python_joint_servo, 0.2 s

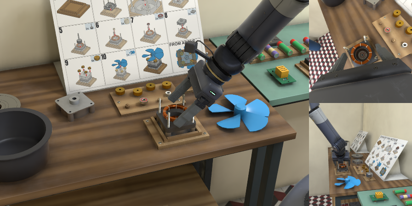R joints 24 36 108 70 40 54, 501 -50 67, 49 44 -75, 68 -73 2, 91. Torso joints 460. Base. Camera -61 797 772, 49 -66 -56, -80 -60 1
arm.servo_j([0.420, 0.632, 1.887, 1.221, 0.694, 0.951])
arm.gripper.move(0.091)
torso.move(0.460)
base.move(0.000, 0.000, 0.000)

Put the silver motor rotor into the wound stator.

arm.servo_j([0.449, 0.540, 1.872, 1.137, 0.692, 1.136])
arm.gripper.move(0.051)
